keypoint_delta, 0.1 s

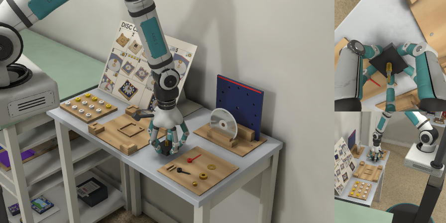R -12 889 1340, 0 100 1, 72 -1 69, 57, tips 0 -36 146, 33 -11 146, 21 30 146, -21 30 146, -34 -11 146. Base. Camera 923, -1 49 87, 100 1 0

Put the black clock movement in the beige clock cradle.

R488469512511499511488500491t500514495i480505491m491484494r509484493l520505491 B500500500
